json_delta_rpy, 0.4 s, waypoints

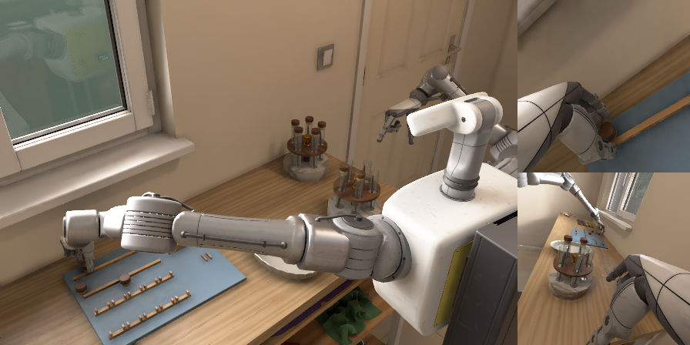R 559 -366 1026, -24 28 -93, 35 92 18, 73, tips 9 -10 133, 16 112 134, 7 47 80, -11 43 71. L 671 669 877, 0 0 -100, -98 -17 0, 43, tips 14 -21 134, 26 -80 136, 7 -80 135, -11 -43 71. Base. Camera -424 741 1799, 73 -42 -54, -51 -86 -1

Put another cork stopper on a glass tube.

{"right": {"position": {"x": 0.0, "y": 0.0, "z": 0.1}, "rotation": {"roll": 0.1, "pitch": 0.0, "yaw": 0.0}, "thumb": {"thumb_x": -0.5, "thumb_y": 0.0, "thumb_z": -0.1}, "index": {"index_x": 0.1, "index_y": 0.2, "index_z": -0.1}, "middle": {"middle_x": 0.0, "middle_y": -0.5, "middle_z": -0.1}, "ring": {"ring_x": 0.0, "ring_y": 0.0, "ring_z": 0.1}}, "left": {"position": {"x": 0.1, "y": 0.0, "z": 0.1}, "grip": 0.28, "thumb": {"thumb_x": 1.4, "thumb_y": -7.0, "thumb_z": 0.0}, "index": {"index_x": 0.0, "index_y": 8.7, "index_z": 0.0}, "middle": {"middle_x": 0.0, "middle_y": 7.3, "middle_z": 0.0}, "ring": {"ring_x": 0.0, "ring_y": -0.1, "ring_z": -0.3}}, "base": {"forward": -0.1, "left": 0.0, "turn_left": 0.0}}
